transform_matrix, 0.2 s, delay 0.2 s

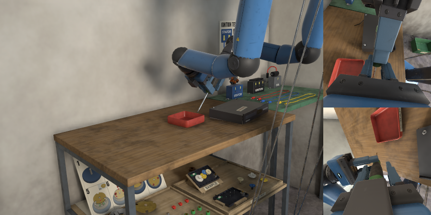R 461 3 186, 0 66 -75, 0 -75 -66, 52. L 461 28 164, 0 -70 -71, -100 0 0, 26. Base. Camera -465 1035 427, 76 -61 -24, -63 -77 -4
right matrix: 1.000 -0.004 -0.002 0.461 -0.002 -0.754 0.657 0.003 -0.004 -0.657 -0.754 0.186; gripper: 0.052
left matrix: -0.003 -1.000 -0.003 0.461 -0.710 0.004 -0.704 0.028 0.704 0.001 -0.710 0.164; gripper: 0.026
base: 0.000 0.000 0.000

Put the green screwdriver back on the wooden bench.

right matrix: 1.000 -0.004 -0.003 0.461 -0.001 -0.753 0.658 -0.036 -0.005 -0.658 -0.753 0.231
left matrix: -0.004 -1.000 -0.002 0.461 -0.710 0.004 -0.704 0.028 0.704 -0.001 -0.710 0.165; gripper: 0.000
